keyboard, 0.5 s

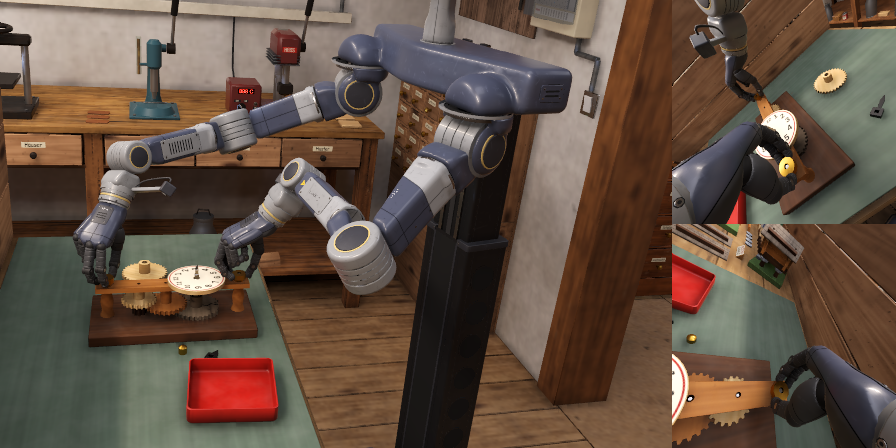R -387 658 1254, 0 100 1, -28 1 -96, 20, tips 16 29 124, 24 65 125, 5 64 125, -10 43 56, -22 42 51. L -137 658 1318, 0 100 0, 99 0 16, 20, tips 16 -29 124, 24 -65 125, 5 -63 125, -10 -42 56, -22 -42 51. Base. Camera 777, 3 38 93, 100 -9 0

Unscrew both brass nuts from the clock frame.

R> a1 q27 x14 thumb 0 -17 6 index 1 9 3 middle 0 6 3 L> q27 x13 thumb -2 16 5 index 2 -9 2 middle 0 -9 3
